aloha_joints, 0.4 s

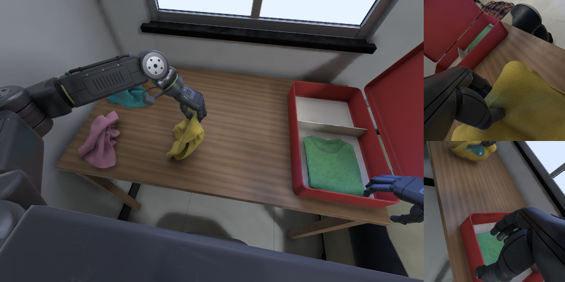R joints 100 124 -108 142 94 -54 -25, 279 -338 192, 0 1 -100, 77 64 0, 50, tips 12 8 104, 18 71 105, 3 70 105, -11 71 103, -23 73 92. L joints 67 50 -76 99 102 -63 -50, 479 133 142, 0 1 -100, 2 100 1, 6, tips 13 -33 103, 17 -52 106, 3 -50 105, -10 -46 103, -23 -47 92. Torso joints 715. Base. Head 10 58. Camera 120 11 611, 52 9 -85, 17 -98 0
[1.168, 0.865, -1.327, 1.729, 1.777, -1.099, -0.878, 0.07, 0.013, -0.033, 0.103, 0.017, -0.052, 0.106, 0.003, -0.050, 0.105, -0.010, -0.046, 0.103, -0.023, -0.047, 0.092, 1.752, 2.158, -1.886, 2.483, 1.646, -0.949, -0.442, 0.62, 0.012, 0.008, 0.104, 0.018, 0.071, 0.105, 0.003, 0.070, 0.105, -0.011, 0.071, 0.103, -0.023, 0.073, 0.092, 0.715, 0.000, 0.000, 0.000, 0.174, 1.013]

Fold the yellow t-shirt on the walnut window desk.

[1.228, 0.934, -1.248, 1.798, 1.835, -1.127, -0.763, 0.00, 0.015, -0.053, 0.094, 0.017, -0.038, 0.101, 0.004, -0.044, 0.103, -0.010, -0.045, 0.102, -0.023, -0.046, 0.092, 1.752, 2.158, -1.886, 2.483, 1.645, -0.949, -0.442, 0.63, 0.013, 0.007, 0.104, 0.018, 0.071, 0.105, 0.003, 0.071, 0.105, -0.011, 0.072, 0.103, -0.023, 0.073, 0.092, 0.715, 0.000, 0.000, 0.000, 0.172, 1.012]
